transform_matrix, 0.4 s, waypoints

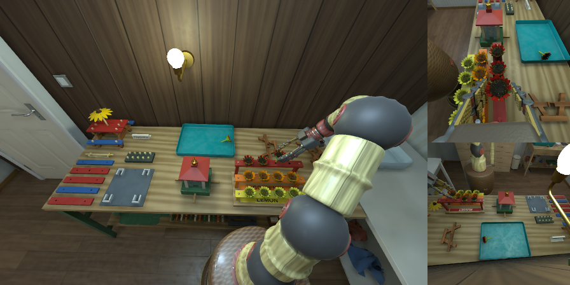R 411 -358 258, 23 53 -81, 93 -38 1, 56. Base. Camera 49 158 927, 63 -24 -74, -35 -94 0
matrix: 0.302 0.926 0.228 0.411 0.756 -0.378 0.534 -0.358 0.580 0.012 -0.814 0.258; gripper: 0.056
base: 0.000 0.000 0.000

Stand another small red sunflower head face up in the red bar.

matrix: 0.288 0.925 0.246 0.411 0.750 -0.378 0.543 -0.357 0.596 0.028 -0.803 0.249; gripper: 0.051
base: 0.000 -0.001 0.000
